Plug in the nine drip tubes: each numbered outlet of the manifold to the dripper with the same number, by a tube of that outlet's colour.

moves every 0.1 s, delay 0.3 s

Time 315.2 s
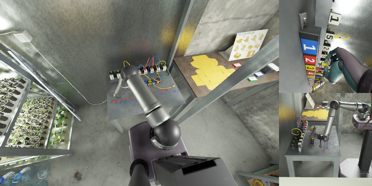C557 R482696411584539538471473592001t512533608i519554610m506545564r490543557l478541552e483600349 E488558

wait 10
R501500499497500500500t503509495i502487492m500500501r500499500
R501502500494500499500t502511494i502485490
R501502500492499498500m500500499r500500499l500500499
R501503500492499498500t503511494
R501504500
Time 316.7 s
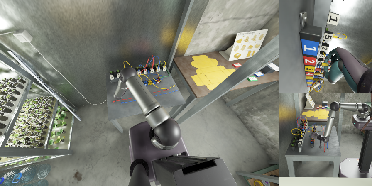C557 R482696411585536539470470591001t512533608i519554610m506545564r490543557l478541552e481602349 E488558

R501505499
R501505499
R502505499
R502505499
R502506498t504512494i502485490
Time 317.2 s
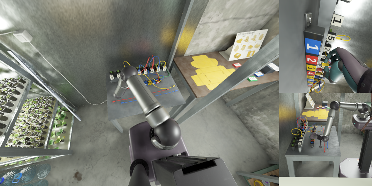C557 R482697411585537537469479593000t510534607i520554610m506545563r490543556l478541551e482601349 E488558

R502507498t504513493i502483488
R502508497499500500500t505514492i503482487
Rt506515491i504480485
Rt507516491i504479484
R501505496t508518490i504478483
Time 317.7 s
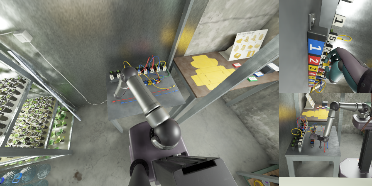C557 R482699411585537537469479593000t509535606i519554610m506545563r490543556l478541551e482602349 E488558

R501501498t510515492i504482485l500501500
Rt516512495i502490492m500501499r500501499l500501499
Rt516508498i501495495
Ri501495495
Ri502489492l501500500
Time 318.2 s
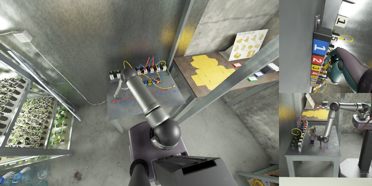C557 R482701411585538537469480593000t502537604i520548608m506545563r490543556l478541551e482604349 E488558

Rt514510496i502487491m500499501
Rt514512495i503486490
R501498500t514515492i503484487
R501496500t515517491i504482486
R501494500t515519490i505481484
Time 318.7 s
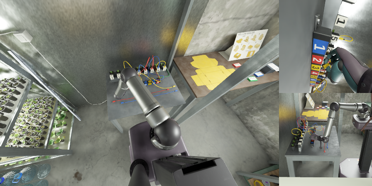C557 R482701411585538537469480593000t504536605i520551609m506546562r490544555l478542550e482604350 E488558

R501493500t514518490i504482485
R501493499t514513494i503486489m500501499
Rt513510496i502489491
hold
Ri502488491
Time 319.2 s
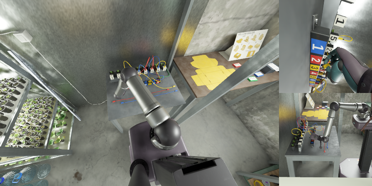C557 R482700411585538537469480593000t504536605i519551609m506545563r490544555l478542550e482602349 E488558

hold
hold
hold
Rt507510495i502487491m500499501
Rt506509496i502488492
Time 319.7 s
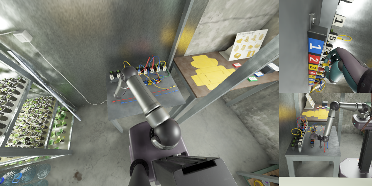C557 R482699411585538537469480593000t509534607i520553610m506546562r490544555l478542550e482601349 E488558

hold
Rt507508496i502489492
hold
Ri502489493
Rt506507497r500500501l500500501
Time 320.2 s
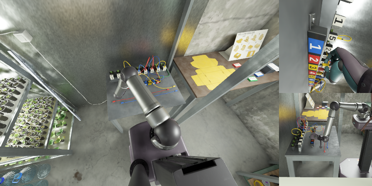C557 R482699411585538537469480593000t509534607i519553610m506545563r490544555l478542550e482601349 E488558

hold
Rt506509496
Ri500488492
Rt505510495
Rt505511494i501487491r500500499
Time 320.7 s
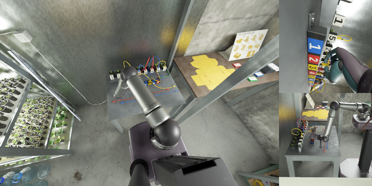C557 R482698411585538537469480593000t510534607i521553610m506545563r490543556l478542551e482601349 E488558

Rt505512494i501486491
Rt505510495i501487491
Rt507508497i502489493
R501499500503499501500t507507497i502490493
R502497500507498503500m500500501r500499501l501499500
R503496500511496505500l501499501
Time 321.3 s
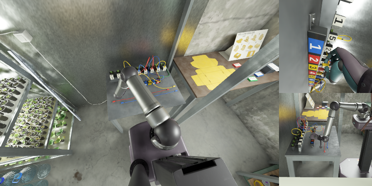C557 R482699411585538537469480593000t509534607i519553610m506545563r490543556l478542551e482601349 E488558

R503495501514495506500t506508496i503488492
R503494501515495506500t505507496i502489493
R503494501515495506500
R503495500513496505500
R503497500508497503500i499491495
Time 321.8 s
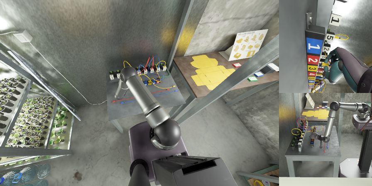C557 R482698411582537543467470590001t512533608i518554610m506545564r490542557l478541552e481602349 E488558

R502498500
hold
hold
hold
Rt504507497i495493496m500500501
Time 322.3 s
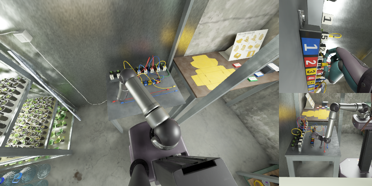C557 R483696412578534553465455582000t512534607i525553610m506545564r490542557l478541552e480605348 E488558

hold
hold
Ri500489493
hold
hold
